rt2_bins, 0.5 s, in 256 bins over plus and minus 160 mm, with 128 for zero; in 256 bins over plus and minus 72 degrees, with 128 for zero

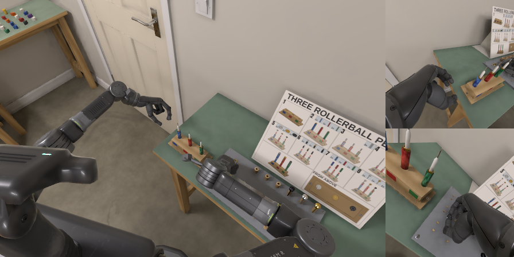R 457 -196 6, 1 0 -100, 96 -29 0, 5, tips 18 32 107, 18 60 108, 7 44 65, -10 41 58, -22 40 53. L 614 89 59, -37 -56 -74, -84 55 1, 30, tips 15 -25 124, 23 -69 125, 6 -69 125, -10 -40 66, -21 -39 60. Base. Camera 17 -259 868, 57 21 -79, 29 -96 -5

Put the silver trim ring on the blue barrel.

0 131 132 180 128 127 137 249 127 127 128 127 129 129 128 128 129 128 128 129 128 128 129 128 128 128 128 128 128 175 128 128 128 128 128 128 128 128 128 128 128 128 128 128 128 128 128 128
